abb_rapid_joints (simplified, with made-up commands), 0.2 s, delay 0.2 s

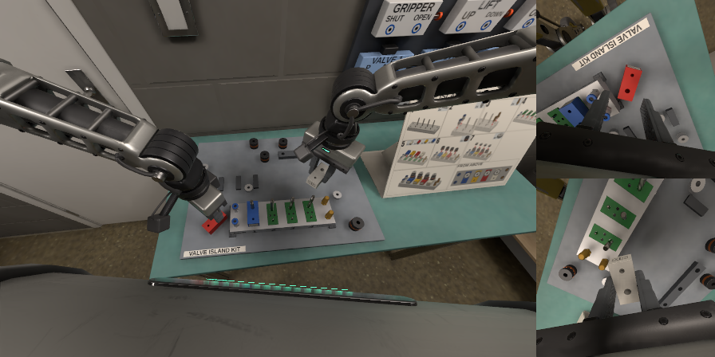R joints 103 32 -116 116 -88 68 -63, 371 -107 960, 0 0 -100, 60 80 0, 29. L joints 101 44 -127 138 -107 64 -118, 270 157 918, 0 -1 -100, 55 84 -1, 46. Torso joints 470. Base. Head 4 57. Camera 110 5 1330, 54 4 -84, 7 -100 0
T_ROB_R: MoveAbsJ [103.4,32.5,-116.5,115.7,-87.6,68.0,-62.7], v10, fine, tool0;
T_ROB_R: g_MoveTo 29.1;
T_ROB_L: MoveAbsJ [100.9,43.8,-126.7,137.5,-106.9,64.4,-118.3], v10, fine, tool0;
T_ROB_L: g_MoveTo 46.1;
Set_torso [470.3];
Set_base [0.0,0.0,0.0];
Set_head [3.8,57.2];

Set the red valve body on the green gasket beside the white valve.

T_ROB_R: MoveAbsJ [104.0,32.1,-116.9,126.2,-91.4,67.6,-92.6], v300, fine, tool0;
T_ROB_R: g_MoveTo 0.4;
T_ROB_L: MoveAbsJ [94.2,45.2,-126.2,135.3,-112.8,65.1,-121.9], v150, fine, tool0;
Set_torso [469.4];
Set_base [-0.1,0.0,0.0];
